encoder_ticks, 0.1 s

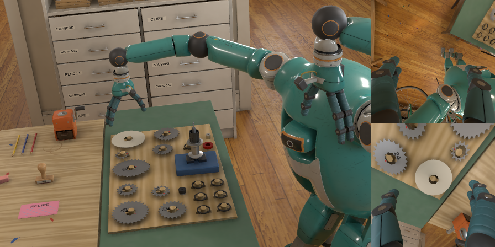R joints 79 90 -66 57 102 -86 -28, 482 -625 128, 0 1 -100, 97 24 1, 126, tips 0 -79 143, 12 78 145, -12 78 145. L joints 27 137 27 96 -36 111 -56, 302 320 470, 0 0 -100, 0 -100 0, 126, tips 0 75 145, 12 -74 147, -12 -74 147. Torso joints 440. Base. Camera 1024 1226 1092, -34 -81 -47, -90 42 -7
2941,3074,1299,2696,3206,1069,1735,126,0,-79,143,12,78,145,-12,78,145,2361,3606,2360,3144,1641,3311,1407,126,0,75,145,12,-74,147,-12,-74,147,440,0,0,2048

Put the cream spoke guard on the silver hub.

2882,3031,1297,2648,3209,1137,1733,126,0,-79,143,12,78,145,-12,78,145,2361,3606,2360,3144,1641,3311,1407,126,0,75,145,12,-74,147,-12,-74,147,440,0,0,2048
